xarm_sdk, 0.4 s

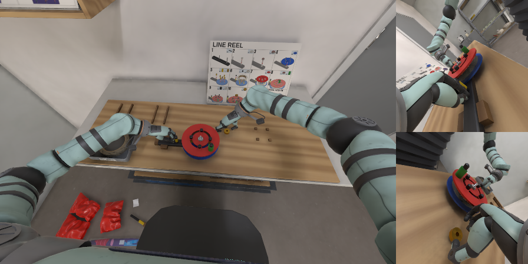R 518 -86 32, 0 0 -100, -28 96 0, 29, tips 13 10 91, 13 68 91, 5 36 62. L 443 159 39, 8 -29 -95, -25 92 -30, 0, tips 12 -43 102, 19 -46 105, 4 -40 103. Base. Camera 124 6 587, 56 6 -83, 8 -100 -1
right.set_servo_cartesian([517.6, -86.2, 32.5, -179.9, 0.2, -163.6])
right.set_gripper_position(310)
right.move_thumb(12.5, 10.2, 90.6)
right.move_index(12.9, 68.2, 91.1)
right.move_middle(5.4, 36.1, 61.9)
left.set_servo_cartesian([443.0, 159.0, 39.1, -162.7, 0.2, -164.8])
left.set_gripper_position(0)
left.move_thumb(12.5, -43.1, 101.9)
left.move_index(18.5, -46.0, 105.4)
left.move_middle(3.7, -40.2, 102.8)
base.move(0.0, 0.0, 0.0)

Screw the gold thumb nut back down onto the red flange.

right.set_servo_cartesian([524.3, -88.8, 15.2, -179.9, 0.1, -164.0])
right.set_gripper_position(203)
right.move_thumb(13.2, 16.3, 90.6)
right.move_index(13.7, 59.3, 91.2)
right.move_middle(5.5, 36.2, 61.5)
left.set_servo_cartesian([442.4, 160.3, 22.5, -164.0, 0.1, -164.9])
left.set_gripper_position(1)
left.move_thumb(13.6, -47.4, 99.8)
left.move_index(17.2, -37.7, 102.5)
left.move_middle(3.3, -37.7, 102.9)
